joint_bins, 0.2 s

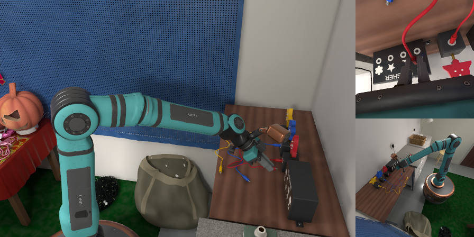R joints -9 4 113 -52 37 76, 794 2 92, 62 -37 -69, 52 85 0, 12. Base. Camera 287 -709 873, 18 81 -56, 97 -23 -3

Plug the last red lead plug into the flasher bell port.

131 129 129 130 118 119 0 128 128 128
